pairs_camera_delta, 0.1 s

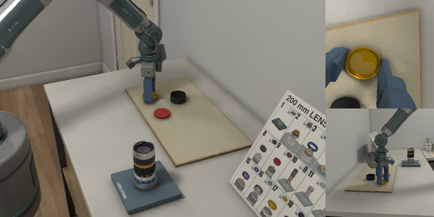R -46 -67 1486, 1 77 63, 11 -63 77, 55. Base. Camera 757, 0 -85 -53

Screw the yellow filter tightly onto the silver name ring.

position x=+0 y=-6 z=-5 rotation rx=-0.1 ry=-2.1 rz=-1.3 grip=-14 | base forward=+0 left=+0 turn_left=+0.0
